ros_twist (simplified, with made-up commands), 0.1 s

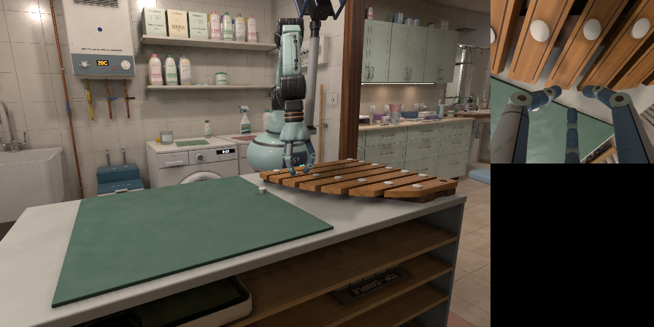R 491 -293 81, 9 0 -100, 100 1 9, 39, tips 0 -27 146, 23 14 147, -24 14 147. Base. Camera 1191 -819 294, -88 43 -21, 45 89 -3

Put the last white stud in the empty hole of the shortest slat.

twist: {linear: {x: -0.100, y: -0.216, z: -0.034}, angular: {x: 0.00, y: 0.00, z: 0.00}}
gripper: {position: 0.039}
thumb: {thumb_x: 0.000, thumb_y: 0.000, thumb_z: 0.000}
index: {index_x: 0.000, index_y: 0.000, index_z: 0.000}
middle: {middle_x: 0.000, middle_y: 0.000, middle_z: 0.000}
cmd_vel: {linear: {x: 0.000, y: 0.000}, angular: {z: 0.00}}
